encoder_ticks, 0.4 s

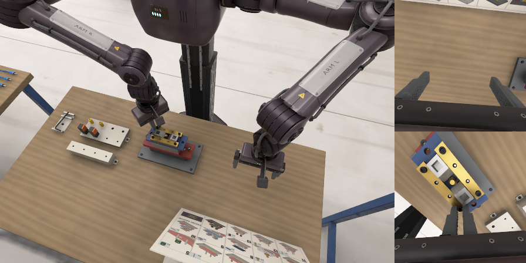R joints 103 9 -120 112 -59 2 -44, 354 -7 150, 0 0 -100, 81 -59 0, 8. L joints 111 69 -128 108 -70 2 -53, 423 362 172, 0 0 -100, 1 -100 0, 110. Torso joints 870. Base. Camera 709 287 857, -46 -18 -87, -31 95 -3
3223,2152,680,3320,1373,2073,1544,8,3313,2833,589,3274,1249,2065,1444,110,870,0,0,2048

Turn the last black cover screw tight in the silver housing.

3182,2166,718,3312,1328,2050,1857,0,3312,2833,588,3274,1250,2064,1444,110,871,0,0,2048
